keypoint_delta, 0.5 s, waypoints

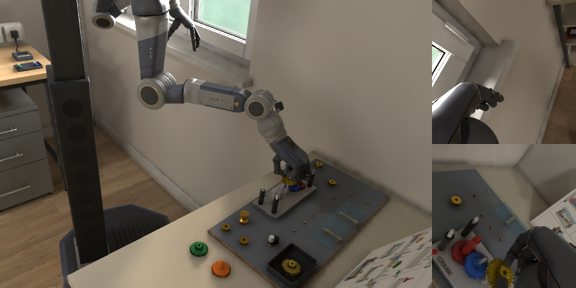R 252 595 800, 0 100 -1, 91 0 -43, 7, tips 17 31 106, 18 62 108, 6 44 64, -10 42 57, -22 42 52. L -107 419 1399, -17 98 -1, -98 -17 -7, 96, tips 15 12 123, 21 -106 124, 4 -106 125, -13 -107 122, -28 -104 102. Base. Camera 671, 4 53 85, 100 -8 0

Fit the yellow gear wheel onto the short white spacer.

R500503499506500498494500504t500501498i501496498m500500501r500500500l500500500 L500500500 B500500500
